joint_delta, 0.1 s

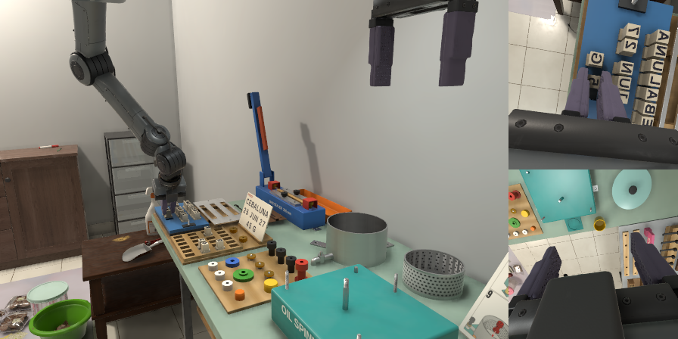R joints -27 118 4 127 -55 5 137, 339 -413 460, 0 0 -100, 0 -100 0, 94. L joints -9 44 -51 84 -7 -69 -27, 197 411 59, 0 50 -87, 100 0 0, 16. Torso joints 733. Base. Camera -26 -740 455, 41 88 -23, 90 -43 -2

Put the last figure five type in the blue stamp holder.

L500500500500500500500511 B500500500
